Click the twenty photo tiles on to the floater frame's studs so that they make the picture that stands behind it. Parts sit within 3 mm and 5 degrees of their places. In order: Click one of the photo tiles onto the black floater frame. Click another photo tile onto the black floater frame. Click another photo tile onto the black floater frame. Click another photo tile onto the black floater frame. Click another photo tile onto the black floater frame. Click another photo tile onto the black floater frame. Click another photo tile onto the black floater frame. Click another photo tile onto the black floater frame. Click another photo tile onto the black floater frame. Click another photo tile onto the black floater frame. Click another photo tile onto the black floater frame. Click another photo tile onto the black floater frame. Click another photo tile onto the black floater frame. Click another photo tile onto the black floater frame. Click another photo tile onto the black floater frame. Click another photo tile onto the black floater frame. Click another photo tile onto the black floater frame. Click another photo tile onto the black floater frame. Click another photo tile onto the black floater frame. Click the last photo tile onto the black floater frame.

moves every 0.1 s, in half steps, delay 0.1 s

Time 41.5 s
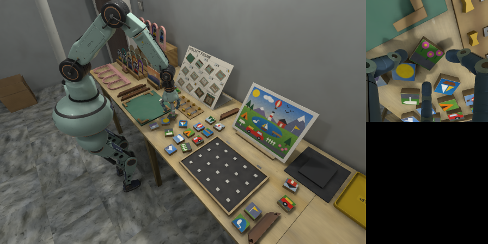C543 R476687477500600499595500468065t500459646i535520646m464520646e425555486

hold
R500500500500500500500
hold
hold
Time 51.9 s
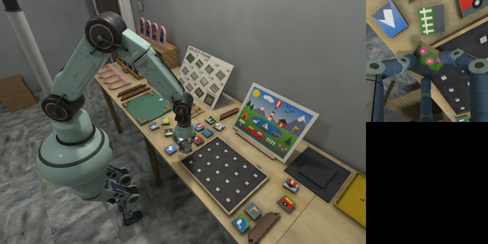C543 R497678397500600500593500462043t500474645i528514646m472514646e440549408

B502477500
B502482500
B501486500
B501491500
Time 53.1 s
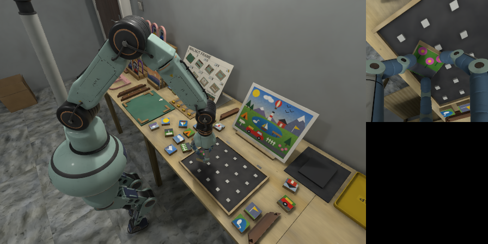C543 R519677385500600500593500462043t500474645i528514646m472514646e461549395

B531469500
B529472500
B523478500
B517484500
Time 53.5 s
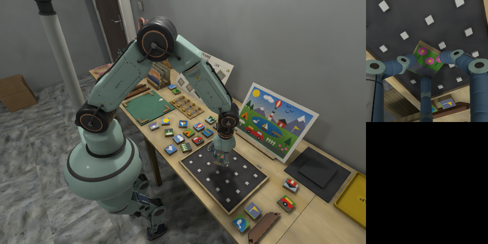C543 R538678381500600500593500462043t500474645i528514646m472514646e480549390

B509491500
hold
hold
hold
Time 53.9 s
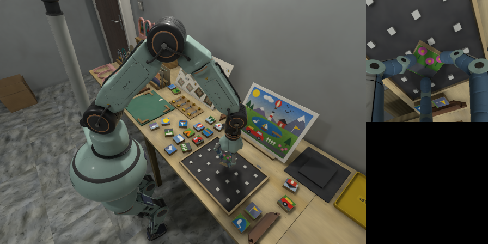C543 R543678380500600500593500462043t500474645i528514646m472514646e487549389

hold
hold
hold
hold
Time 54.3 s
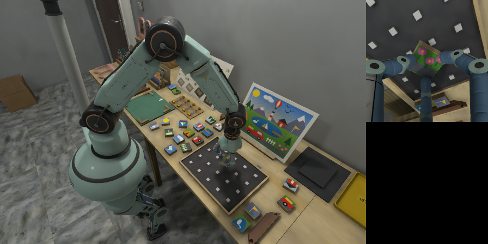C543 R543678380500600500593500462043t500474645i528514646m472514646e486549389

R499492480500508500500
R498486458500516500500
R496484432500524500500
R494486412500532500500
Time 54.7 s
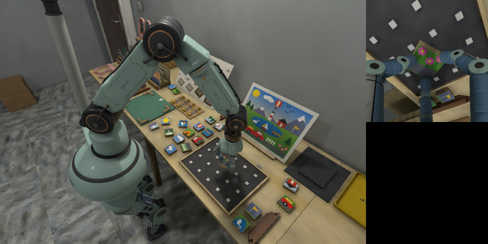C543 R542676374500600500589500455043t500474645i528514646m472514646e486549387

R492494396500538500500
R492508387500542500500
R494526399500538500500
R494540420498530501500
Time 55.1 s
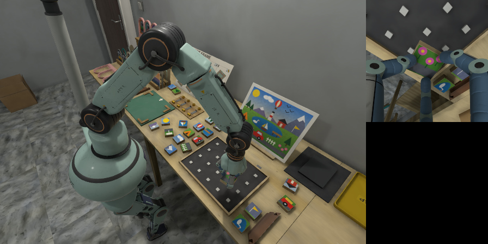C543 R540676351500600501572501431043t500474645i528514646m472514646e485549376

R496540446498520501500
R497532465497512499500
R499520480499508498500
R500508491
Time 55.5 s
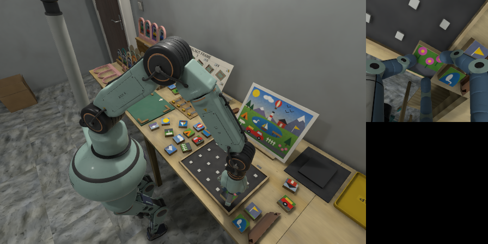C543 R539684340500600500562500422043t500474645i528514646m472514646e489555368

R501502497
R500502500498500501500
hold
hold
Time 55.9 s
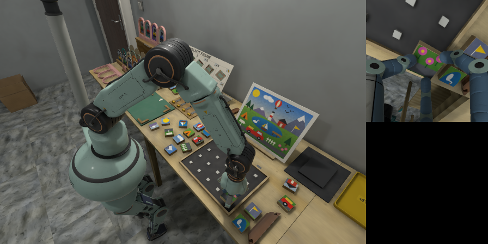C543 R539684340500600500561500421043t500474645i528514646m472514646e490556367

R501504506
R503512510
R502520508
R502522504
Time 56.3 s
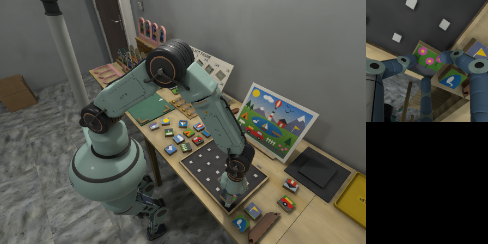C543 R540686341500600500561500421043t500474645i528514646m472514646e490557368

R500518500502502499500
R500514500
R500512500
R500512500
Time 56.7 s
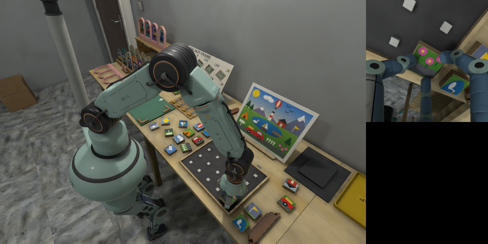C543 R540690341500600500561500420043t500474645i528514646m472514646e492559367

R500514500
R498520501
R500522500
R500522500
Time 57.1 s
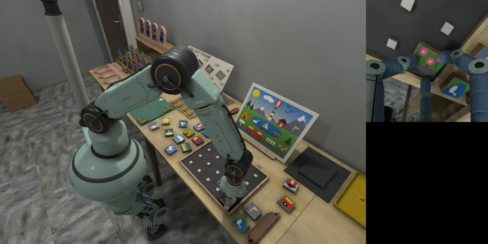C543 R540692341500600500561500420042t500475645i528513646m472513646e493561366

R501522502i488496497
Rm512496497
R501512502
R500502500
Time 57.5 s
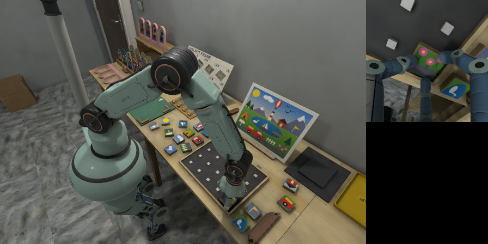C543 R540692341500600500561500421042t500475644i528513646m472513646e493561366

R500496500
R501492502
R501492502
hold
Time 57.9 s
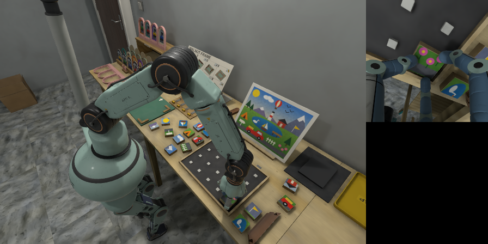C543 R540692341500600500561500420041t500476644i528513646m472513647e493561366

hold
Ri489497496
hold
hold
Rt500499501i498500500m506499498
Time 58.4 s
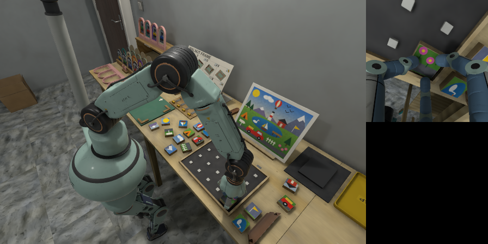C543 R540691341500600501561500420030t500478644i519510643m477511645e493561366

Rt500495501i504503501m497502500
Rt500487502i512507503m488507503
Rt500483502i517510503m483510503
Ri515508503m485509503
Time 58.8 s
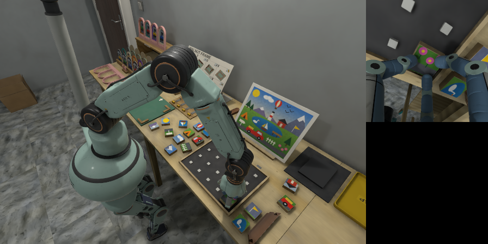C543 R540691341500600500561500420034t500473645i521512644m479512644e493560367

R500498500
hold
hold
hold
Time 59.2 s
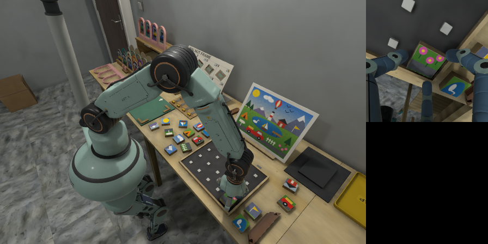C543 R540691341500600500561500420065t500459647i535520647m465520647e493560367

R500498500
R500492500
R500480500
R505472497
R532470483
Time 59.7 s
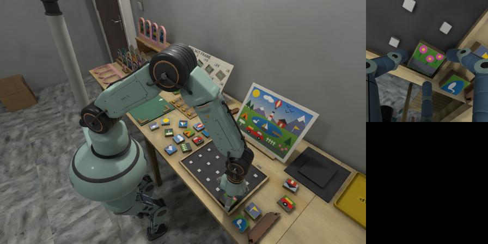C543 R540689341500600500561500420065t500459647i535520647m465521647e492559367

R563474469
R581488461
R583502460
R565512468
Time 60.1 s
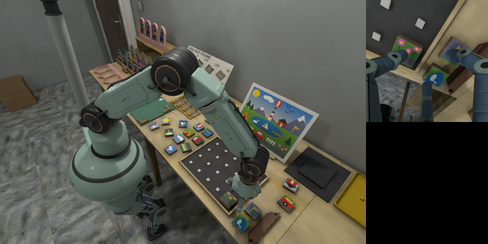C543 R552684336500600501561501420065t500459647i535520647m465521647e494563365

R544516477
R525514487
R512508493
hold
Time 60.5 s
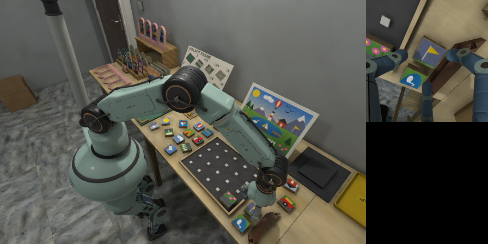C543 R562686330500600501561501420065t500459647i535520647m465521647e499573361

hold
hold
R499516503t500502499i496498499m503498499
R500530504t500506499i492496498m508495498
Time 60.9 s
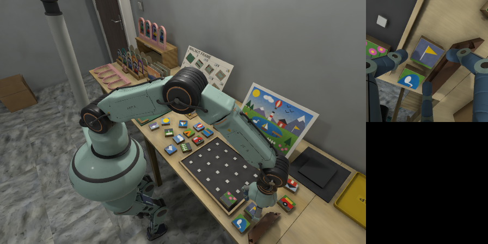C543 R563687330500600500561500420065t500459647i535520647m465521647e499574361

R500532504t500502500i497499500m503498500
R501524502t500499501i501501501m499501501
R500518500
R500512500
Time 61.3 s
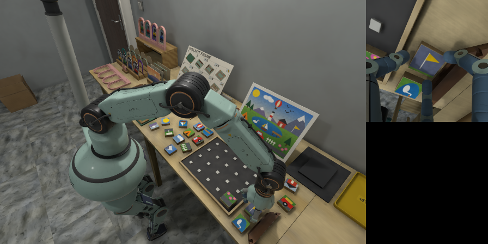C543 R563693331500600500561500420059t500462646i532519647m468519647e501577361

hold
hold
Rt500506500i494496500m505497500
Rt500512500i490494500m511494500
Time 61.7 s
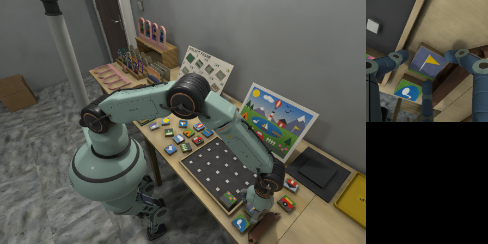C543 R563694331500600500561500420061t500461647i533519647m467520647e502578361

Rt500504499i498499499m502498499
Rt500505499i493496498m507496498
Rt500507498i488494496m511494496
Rt500510498i486492496m513493496
